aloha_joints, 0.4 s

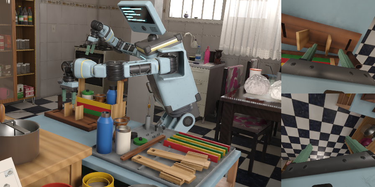R joints 115 60 -59 105 -94 114 -119, 491 -369 1136, 23 -8 -97, 33 94 0, 110. L joints 106 17 -85 60 82 -88 -94, 628 138 897, 1 1 -100, 68 -73 0, 70. Torso joints 428. Base. Camera 594 1948 1397, -21 -95 -23, -98 20 7
[1.857, 0.303, -1.490, 1.052, 1.427, -1.539, -1.648, 0.64, 2.006, 1.051, -1.030, 1.840, -1.646, 1.987, -2.080, 1.00, 0.428, 0.000, 0.000, 0.000]

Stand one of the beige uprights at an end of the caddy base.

[1.909, 0.459, -1.474, 1.349, 1.412, -1.629, -1.357, 0.67, 2.005, 1.051, -1.030, 1.842, -1.646, 1.987, -2.079, 1.00, 0.428, 0.000, 0.000, 0.000]
